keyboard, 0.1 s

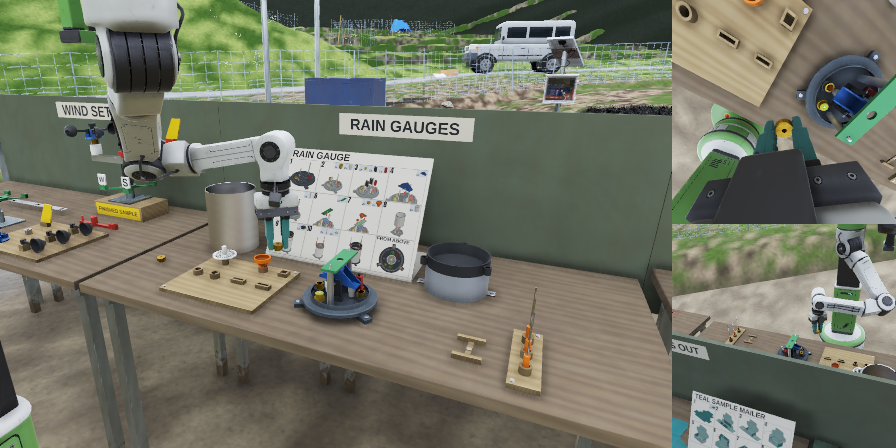R -140 388 986, -1 100 0, 96 1 29, 24. Base. Camera 548, 0 33 95, 100 0 0

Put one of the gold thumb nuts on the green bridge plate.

> d25 r1 s7 q2 x24
